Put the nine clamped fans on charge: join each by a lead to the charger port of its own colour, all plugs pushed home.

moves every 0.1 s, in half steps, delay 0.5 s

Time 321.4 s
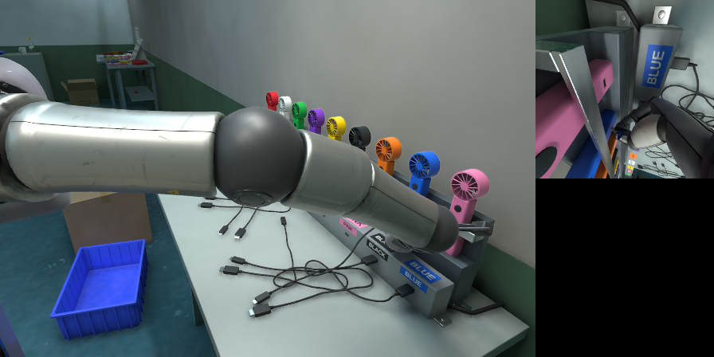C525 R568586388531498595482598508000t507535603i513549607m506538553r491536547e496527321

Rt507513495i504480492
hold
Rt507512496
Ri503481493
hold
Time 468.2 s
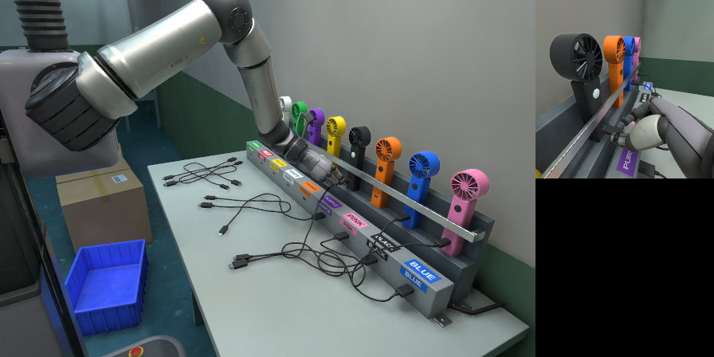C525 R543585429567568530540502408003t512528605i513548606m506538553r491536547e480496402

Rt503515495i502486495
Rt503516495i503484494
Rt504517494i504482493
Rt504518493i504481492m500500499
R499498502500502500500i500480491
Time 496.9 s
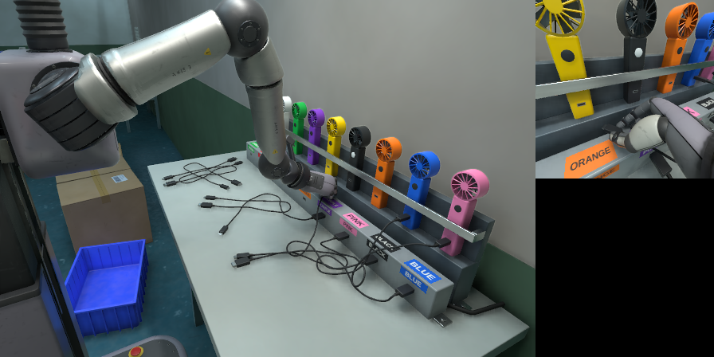C525 R537597439526568569593500464002t514528605i514548606m505537559r492534553e487501393

hold
hold
R497490500500502500500
R496482499500506500500t499506499i500494498m500500501
R497470498500518500500r500500501
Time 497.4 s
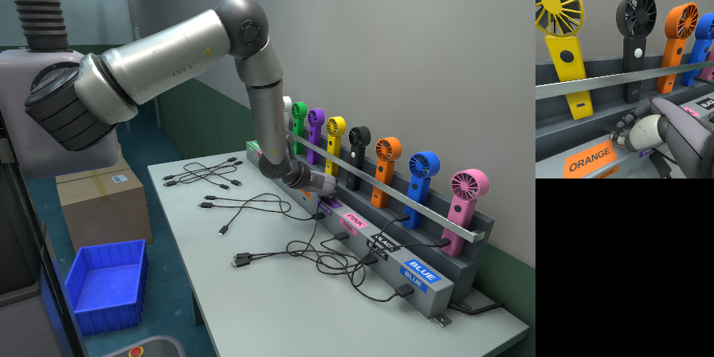C525 R538596439527568568593500464003t514528605i513549606m505537556r492534550e487501393

R496464495500530500500
R496462492500538500500t501507498
R497466490498542499500
R500472487498544499500
R502476484500544500500
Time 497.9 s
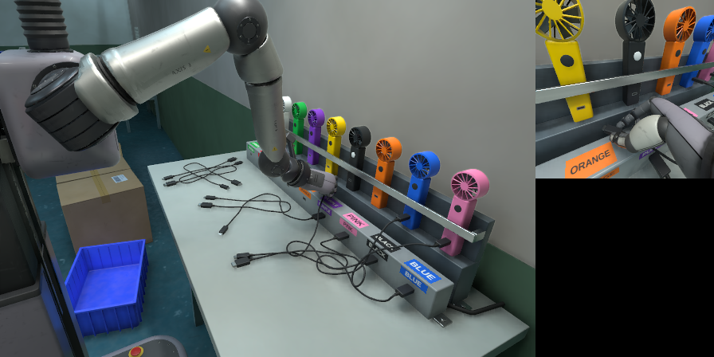C525 R538594439529568568592500461003t513527605i513549606m505537556r492535550e486499394

R503482482500544500500
R507486480500544500500
R509488479500544500500
R510490477500544500500
R508492479500540500500
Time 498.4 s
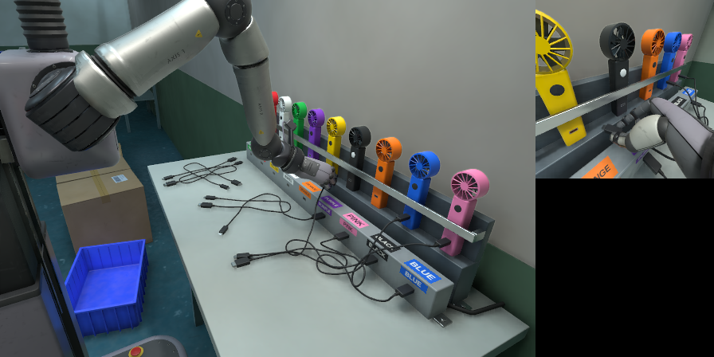C525 R538588436547568556576500435003t513528605i513549606m505537556r492535551e479493402

R506494482499534502500
R505496486499526502500
R503496492500518500500
R502496494
hold
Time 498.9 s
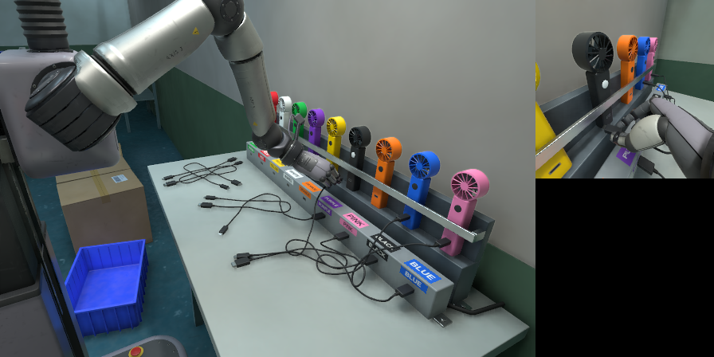C525 R541585431562568539553500415003t513528605i513549606m505537556r492535551e477493406

hold
Rt502506499i501494498m500500501
hold
hold
hold
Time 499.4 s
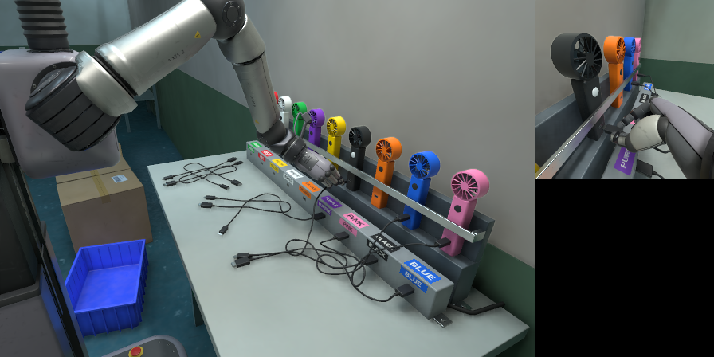C525 R542585429567568530541500409003t513528605i513549606m505537556r492535551e477494406

hold
R500498503498500503500
R501498506495500506500
R502498507495500506500
R502498504
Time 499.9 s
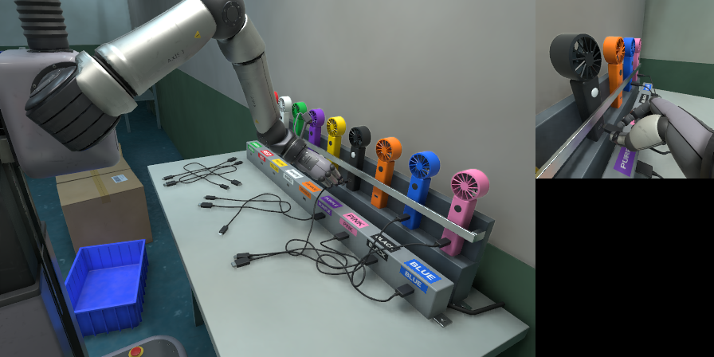C525 R542585428567568530541500409003t514528605i513549606m505537557r492535551e477494406

R503498502
hold
R503498502
Re495500506
hold
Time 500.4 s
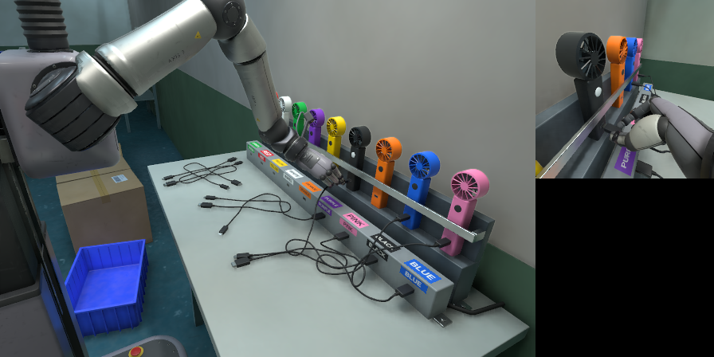C525 R543585429564571529541499409003t514528605i513549606m505537557r492535551e477495406

hold
hold
R502500501505502496500t501508498i501492498m500500499
R502502501510504493500t501508497i501491497r500500499
R499502504504508488500t501509497m500500498r500501498
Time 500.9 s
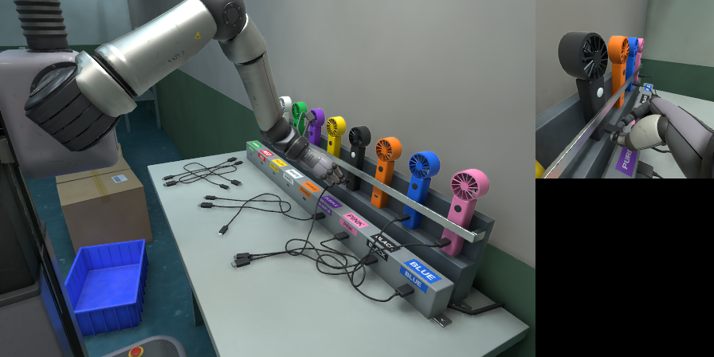C525 R543585429564571529541500409003t514528605i513549606m505537557r492535551e477495406

R498502506492510487500t502509497i502490497m500500498
R500498507488506496500m500500498r500501498
R502496504493500510500m500500498
R504492501500492520500
R507492498504488521500
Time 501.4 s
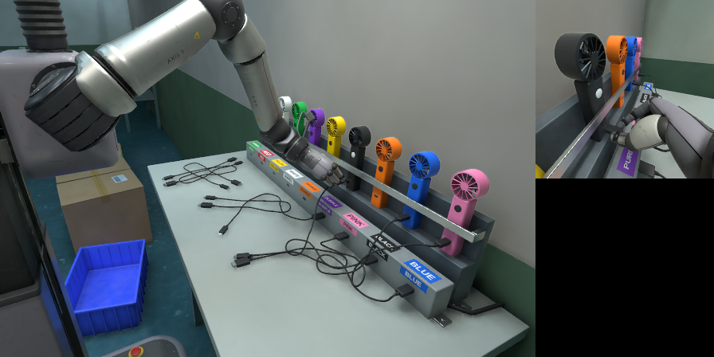C525 R543585429567568530540501408002t513528605i513549606m505537556r492535550e477495407

R504496498502488511500
R502500501497494498500
R499502504496498492500
R499502504500502493500
hold
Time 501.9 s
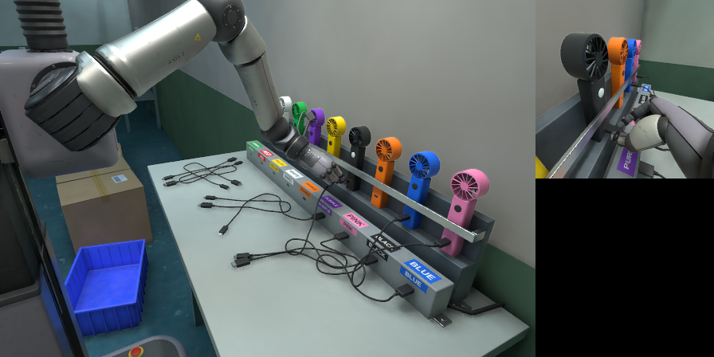C525 R543584429563572528540500408002t514528605i514549606m506537554r492536548e477495406

R500500503502502497500
hold
hold
R500500503500500500500
hold
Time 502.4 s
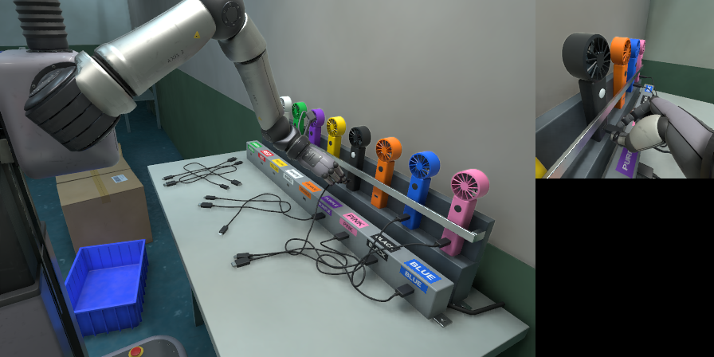C525 R543585429564571529542499409002t514528605i514549606m506537554r492536548e477495406

R500502503503502500500t503510497i501489496m500500499r500500499
R500502503505504496500
R499504504505506494500
R501504506500506490500
R502504504496500492500
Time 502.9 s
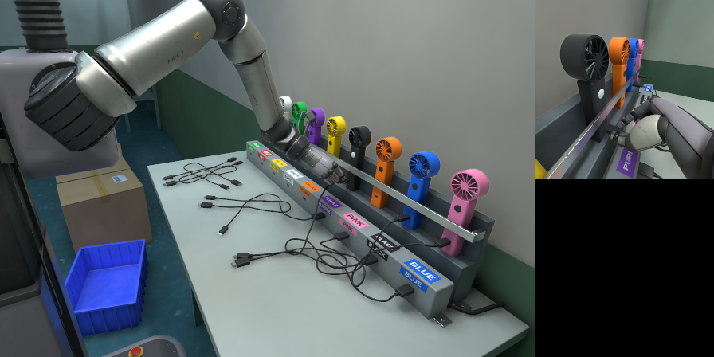C525 R543585429565571529541499409002t514528605i514549606m506537554r492536548e477495406

R504502501500492497500
R506500499503490502500
R504498501502496504500
R504498505498502503500
hold
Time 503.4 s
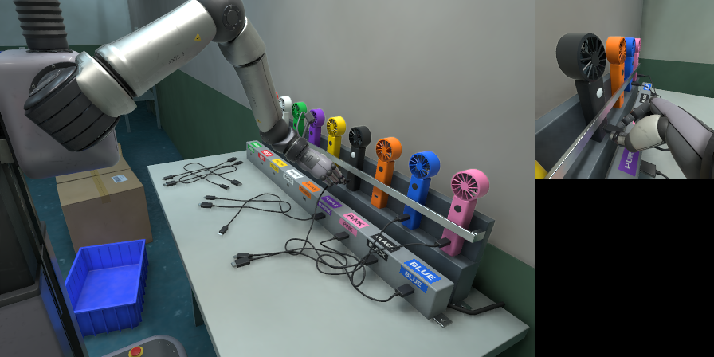C525 R543585430568568527538499408002t514528605i513549606m506537553r492536547e477497408

hold
hold
R503502502
hold
Rt502512496i502487495
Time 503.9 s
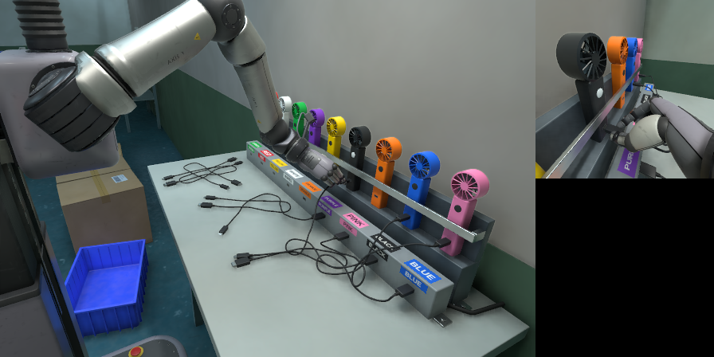C525 R544585430566569529541499409002t514528605i513549606m506537553r492536547e477496407

R502500504500502500500t503518493i504482492
R504500505500504500500t503519493i504481492
R504500505502506501500
R505500506503506500500
R506500505503502500500
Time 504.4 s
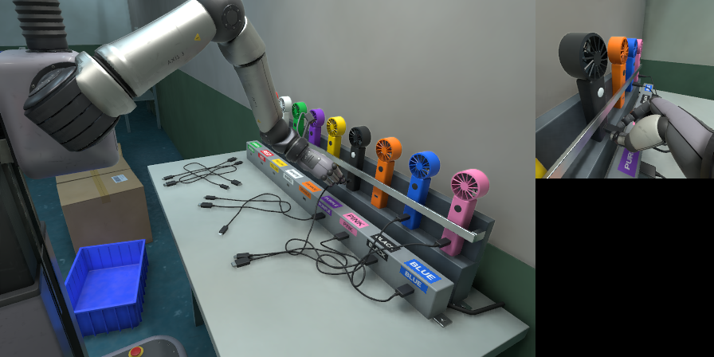C525 R544585430566569528540499408002t514528605i513549606m506537553r492536547e477496407

R506502505503498500500
R509502504503494500500
R510500503503492500500
R509500504503496500500
hold
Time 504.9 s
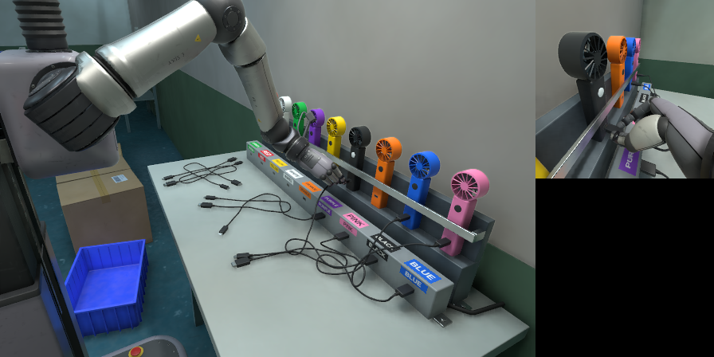C525 R544585430567569527537500407002t514529605i513548606m506537553r492536547e477497408

hold
hold
hold
R508500506t505526489i506474487
R507500508500502500500t505527487i506473485
